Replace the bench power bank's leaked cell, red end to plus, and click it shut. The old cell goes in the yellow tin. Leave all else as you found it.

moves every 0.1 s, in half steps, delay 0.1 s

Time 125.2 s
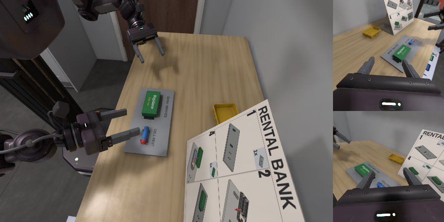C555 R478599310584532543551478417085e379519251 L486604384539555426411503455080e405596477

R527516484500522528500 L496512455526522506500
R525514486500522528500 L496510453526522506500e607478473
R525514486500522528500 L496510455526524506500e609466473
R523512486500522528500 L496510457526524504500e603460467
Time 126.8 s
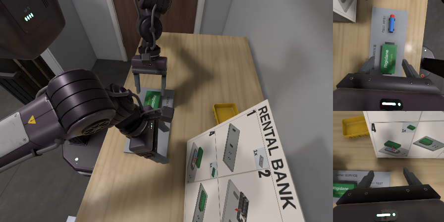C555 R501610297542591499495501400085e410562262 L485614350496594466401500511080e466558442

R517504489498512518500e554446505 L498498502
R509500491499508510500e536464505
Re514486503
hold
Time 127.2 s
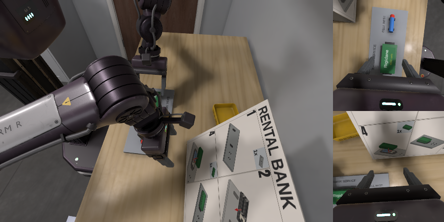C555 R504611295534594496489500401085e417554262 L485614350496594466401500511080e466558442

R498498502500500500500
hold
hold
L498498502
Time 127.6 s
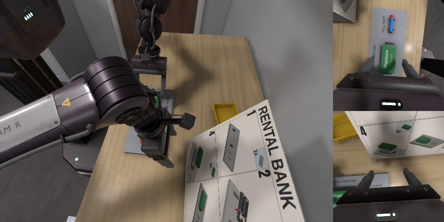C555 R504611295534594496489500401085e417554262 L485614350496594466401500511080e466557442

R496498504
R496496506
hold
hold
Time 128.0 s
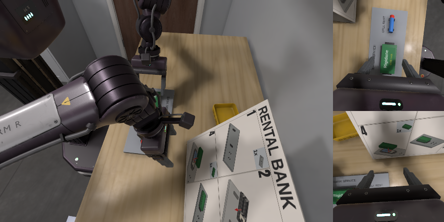C555 R504611295534594496489500401085e417554262 L485614350496594466401500511080e466557442

R498498502 L498512502e502496500
L498530504e504490504
L497544506500502500500e503488508
L496550504e502494504
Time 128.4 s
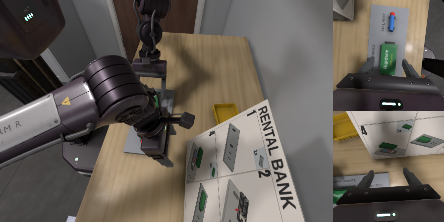C555 R504611295534594496489500401085e417554262 L485620350496594466401500511080e466556443

L496546502e498508500
L498534504
L498526504
L498518502
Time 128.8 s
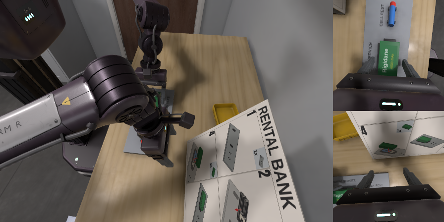C555 R504611295534594496489500401085e417555262 L485628350496594466401500512080e466558444

L498510502
hold
hold
L498498502500500500460
L498498502500500500460
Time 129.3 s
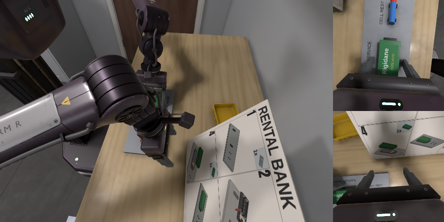C555 R504611295534594496489500401085e417555262 L485630350496594466401500512080e465558444

L498498502500500500460
L498498502500500500460
L498498502500500500460
L498498502500500500490
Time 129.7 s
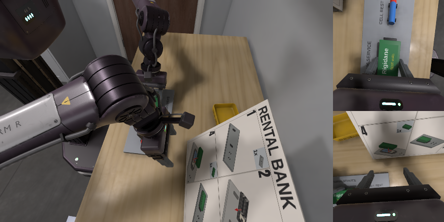C555 R504611295534594496489500401085e417555262 L485630350496594466401500512056e465558443

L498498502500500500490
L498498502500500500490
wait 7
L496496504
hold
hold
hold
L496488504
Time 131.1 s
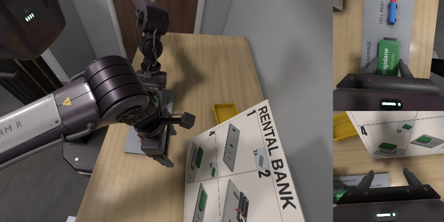C555 R504611295534594496489500401085e417555262 L485630350496594466401500512056e465558444

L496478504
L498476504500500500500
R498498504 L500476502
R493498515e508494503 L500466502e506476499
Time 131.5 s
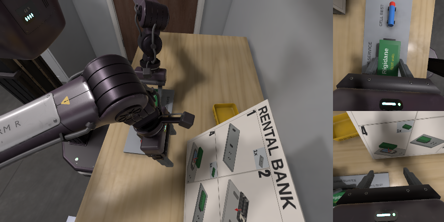C555 R504611295534594496489500401085e417555262 L484626350496594466401500512056e466557444

R487498533e510490503 L499458508e509464507
R479498554e516486505 L503460538500492500500e507456537
R470500574e523484508 L508468573500484500500e496464568
R467498585e531480515 L510480593498478500500e485482583
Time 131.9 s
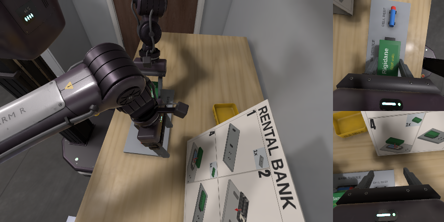C555 R499611306534594496489500401085e420551263 L486617358498594466400500505056e467548453

R464500589e538480521 L512492599500472500500
R464504589e544476526 L512500597500468500500
R464506587e549472532 L512502595500466500500
R464506587e553476541 L512502593500468500500
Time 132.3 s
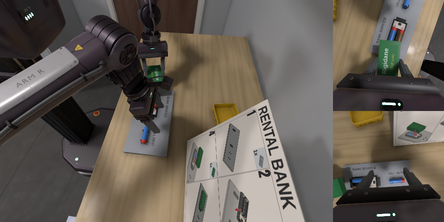C555 R492612326534594496488500401085e429546268 L489616380507594466402500482056e459548472

R464508589e554476545 L512504591500470500500
R466510587e556470551 L509506579500476500500
R467510581e555460559 L507508563500482500500
R472510568e546466552 L504510543502488500500
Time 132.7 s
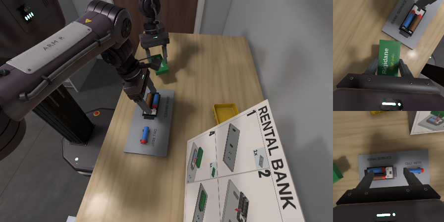C555 R485615345534594496489500401085e441539279 L491618397513594468407500464056e450547485

R477510552e534476547 L502508524502492500500
R483508535e523482532 L499504510
R488504519e514484519
R493500509e507484513
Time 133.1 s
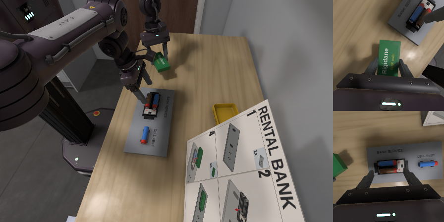C555 R482617353534594496488500401085e446534286 L491619401514594469408500460056e449547487

Re505488506
hold
L498498498
hold
hold
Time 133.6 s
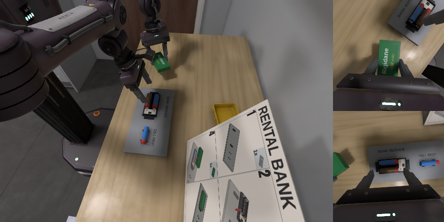C555 R481617354534594496489500401085e447532287 L491619400514594469408500460056e449547487

hold
hold
R498500498 L498498498
R498500496 L498500496
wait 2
L498498500
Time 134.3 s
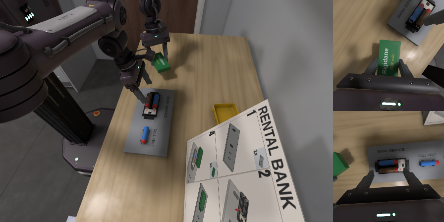C555 R482617353534594496489500401085e447532287 L491620400514594469408500460056e449548487

hold
R496508500500500500493e504496504
R494526497e505494506
R494538497e505502506
R494540497e504512504
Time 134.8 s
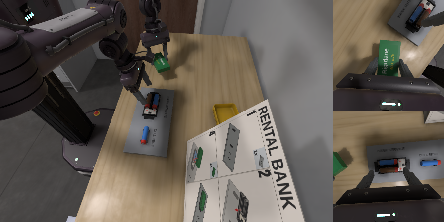C555 R481621353534594496489500401085e447532288 L492619400514594469408500460056e449547487

R496534500
R496526500
R496516500
hold
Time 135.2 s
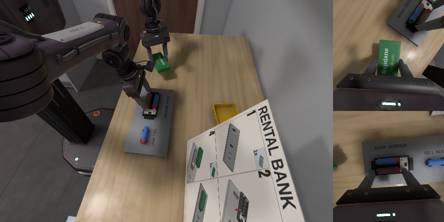C555 R480628353534594496489500401078e448535289 L492620400514594469408500460056e449548487

hold
R498498498500502500493
hold
hold
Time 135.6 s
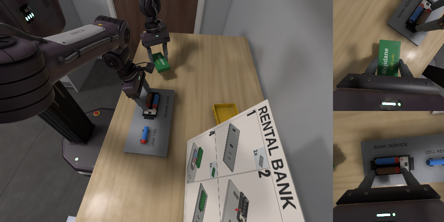C555 R481628353534594496488500401078e448535289 L491620400514594469408500460056e449548487

R498498500500500500493
hold
R498500500500500500493
hold
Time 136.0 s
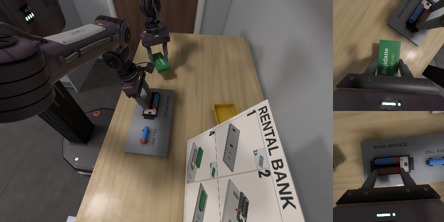C555 R481628353534594496488500401065e448535289 L492620400514594469408500460056e449548487

hold
hold
R498500498500500500493
R498500498500500500504
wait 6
R498486500
R498472500
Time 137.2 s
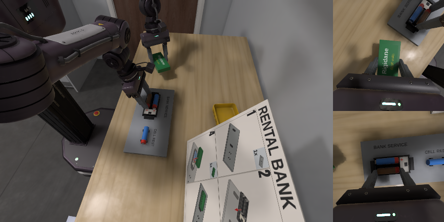C555 R480627353533594496488500401064e448534289 L492620400514594469408500460056e449548487

R500456500e498468500
R502444498500500498500e498446502
R527438490500498496500e494450497
R556440483498498496500e491466491
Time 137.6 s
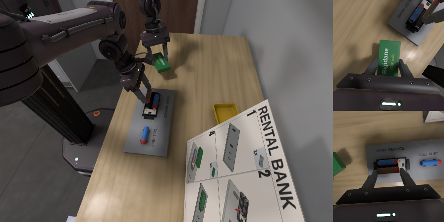C555 R483616353535594496488500401064e447525288 L491620400514594469408500460056e449548487

R582456477500498496500e491480489
R597478472501498494500e496492496
R603488469499498492500
R603492469499498490500
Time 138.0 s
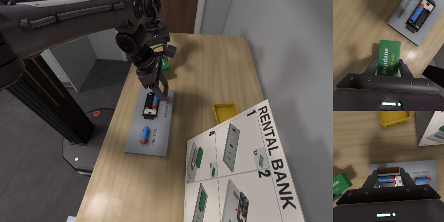C555 R504610347538592496490500401064e446522287 L492620400514594469408500460056e449547487

R603494471499498490500
R603496471499498490500
R603502471501498492500
R603506471501498492500
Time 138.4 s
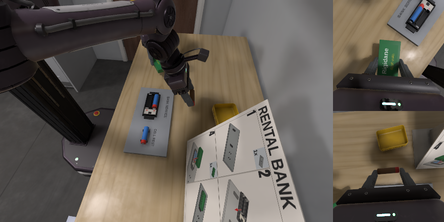C555 R527610340544590496491500400064e448524291 L491620400514594469408500460056e449547487

R601508472499498492500
R597512474499498492500
R582520477501498492500
R566524482501498494500
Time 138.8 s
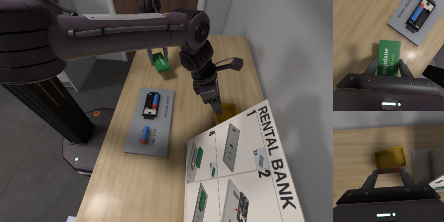C555 R549613334548588497493500400064e453530301 L492620400514594469408500460056e449547487

R541522489
R518520496498500496500
R504512498
R498504500
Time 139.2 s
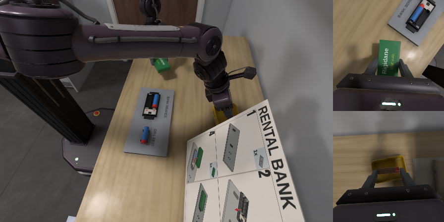C555 R555617333550587496493499400064e455533306 L492620400514594469408500460056e449547487

hold
hold
hold
R500510498
R502524498
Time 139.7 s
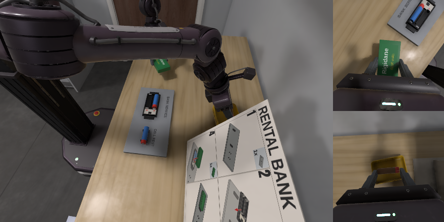C555 R555618333550587496493500400064e455534307 L491620400514594469408500460056e449547487

R502538498
R500544498
R498538498
R498528500
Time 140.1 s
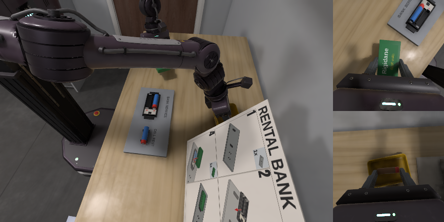C555 R556627333550587496493500400064e455540310 L492620400514594469408500460056e449547487

R496520498
R496514498502500500512
hold
hold
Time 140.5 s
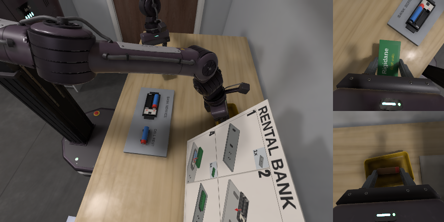C555 R557631333550587497493500400064e455543312 L492620400514594469408500460056e449547487

hold
hold
hold
hold
